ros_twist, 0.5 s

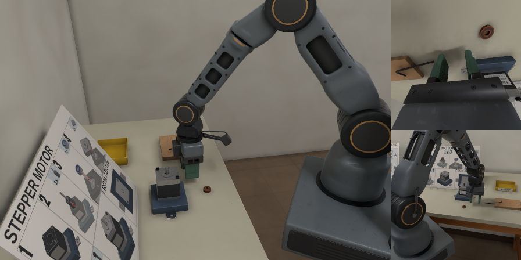R 468 57 35, -1 1 -100, -61 80 1, 38. Base. Camera 138 733 560, 37 -80 -47, -91 -42 -1

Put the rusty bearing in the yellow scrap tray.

twist: {linear: {x: -0.064, y: 0.034, z: 0.086}, angular: {x: 0.00, y: 0.00, z: 1.13}}
gripper: {position: 0.038}
cmd_vel: {linear: {x: 0.000, y: 0.000}, angular: {z: 0.000}}
